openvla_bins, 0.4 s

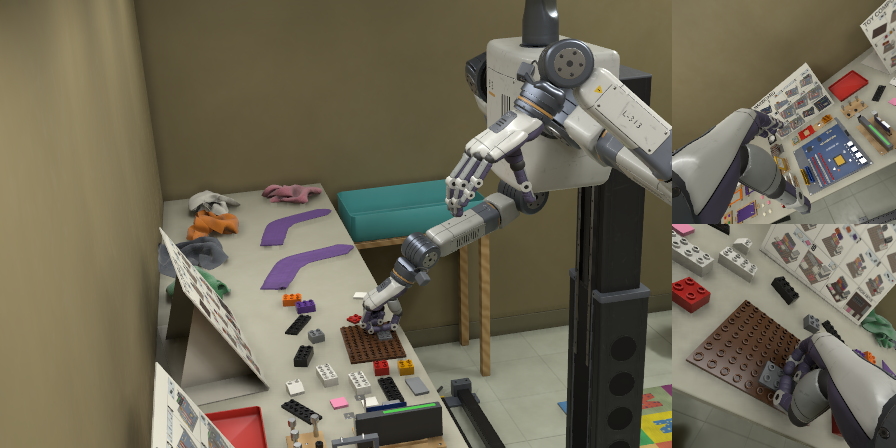R 109 263 2032, 6 94 33, -99 10 -10, 0, tips 18 40 101, 19 57 103, 6 43 70, -10 40 63, -21 39 57. L 232 -35 1269, 7 94 34, 98 -12 14, 96, tips 15 12 123, 21 -106 124, 4 -106 125, -13 -107 122, -28 -104 102. Base. Camera 948, -7 -94 -34

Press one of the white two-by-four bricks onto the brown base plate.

124 115 121 128 128 128 14 127 121 131 126 133 131 128 128 130 128 128 130 128 128 130 128 128 128 128 128 128 255 128 128 128 128 128 128 128 128 128 128 128 128 128 128 128 128 128 128
